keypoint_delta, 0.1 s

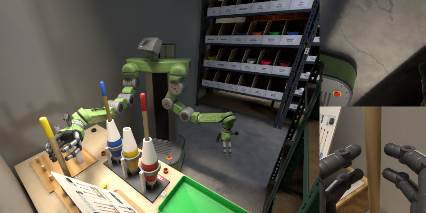R -369 386 423, 11 0 -99, -99 0 -11, 27, tips 18 -21 146, 18 22 146, -18 21 146, -18 -21 146. L 432 828 917, 0 100 0, 1 0 -100, 126, tips 18 74 147, 18 -74 147, -18 -74 147, -18 74 147. Base. Camera 1341, -2 45 89, 100 5 0

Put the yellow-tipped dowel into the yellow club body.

R500501500495499499506498501t500502500i500497500m500497500r500502500 L500500500
